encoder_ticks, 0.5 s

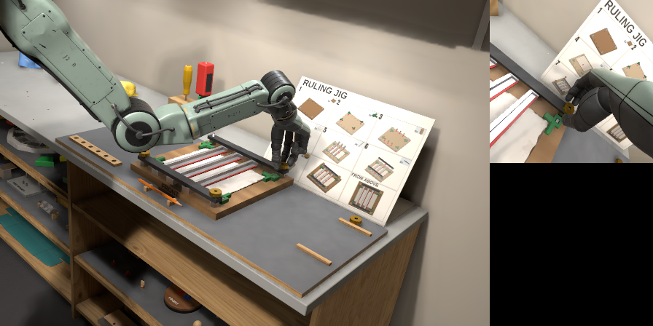R joints 28 34 77 18 -79 -31, 718 -252 841, -2 -1 -100, 100 8 -2, 31, tips 19 31 148, 31 81 150, 8 81 150, -14 48 79. Torso joints 591. Base. Camera -349 -937 1406, 72 55 -42, 64 -76 12
2367,2432,2921,2257,1144,1692,31,19,31,148,31,81,150,8,81,150,-14,48,79,591,0,0,2048

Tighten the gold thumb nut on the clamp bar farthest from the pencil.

2393,2480,2827,2359,1107,1496,31,19,31,148,31,81,150,8,81,150,-14,48,80,591,0,0,2048
